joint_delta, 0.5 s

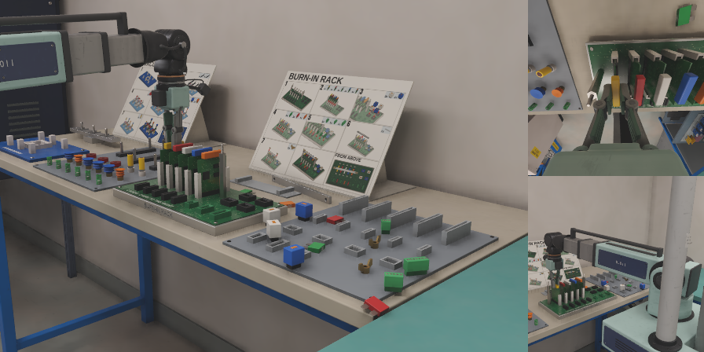R joints -8 93 74 78 0 -93 7, 657 83 114, 0 0 -100, 1 -100 0, 12. Torso joints 679. Base. Camera -149 -1077 390, 67 70 -25, 73 -69 0

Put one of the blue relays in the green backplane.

R499512500500497490501506 B500500500
